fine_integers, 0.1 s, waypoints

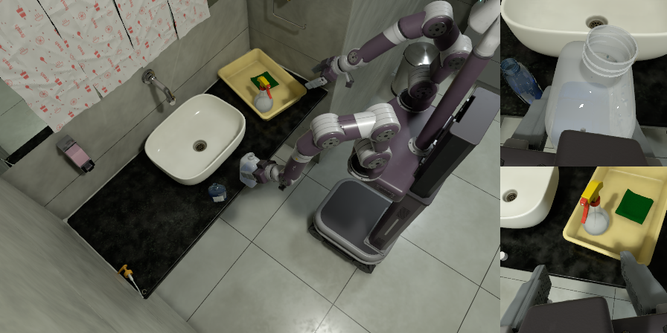R 441 -21 330, 68 22 -70, 32 -95 1, 80. L 437 410 172, 82 7 -57, -3 -99 -16, 60. Camera -66 916 1442, 35 -35 -87, -78 -63 -6
44079,-2133,33015,-27567,-4555,-11699,8010,43744,41030,17199,-26711,1610,-13795,6041

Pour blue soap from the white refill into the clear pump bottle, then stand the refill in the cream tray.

44078,-12504,37656,-28111,-3024,-12048,8010,46256,29016,18898,-27864,1974,-14609,5153
